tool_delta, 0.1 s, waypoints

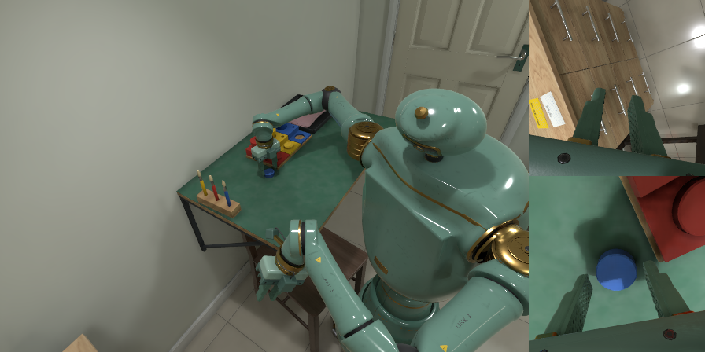R -75 796 981, 0 100 0, 79 0 61, 55. L -77 713 383, -49 86 -13, 83 50 22, 25. Base. Camera 1782, -8 65 76, 99 12 0

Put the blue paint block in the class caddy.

R500500506500500500502 L500500500501500500500 B500500500
